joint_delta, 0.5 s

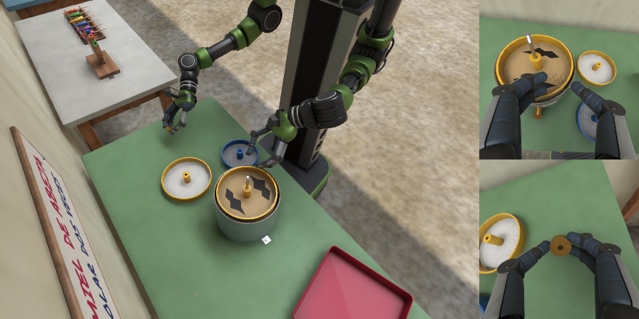R joints 17 -17 96 69 -56 42, 502 -231 69, 73 -2 -69, -21 -96 -19, 24, tips 0 -21 145, 12 20 147, -12 20 146. L joints 8 -19 121 56 -79 50, 478 150 198, 73 -18 -67, -23 -97 1, 37, tips 0 27 146, 12 -26 147, -12 -26 147. Torso joints 699. Base. Camera 872 429 840, -45 -39 -81, -66 75 0

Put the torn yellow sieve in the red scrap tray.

R500500500500500500485t500509498i500490497m500492497 L542566431498505499501t500500500i500500500m500500500 B500500500
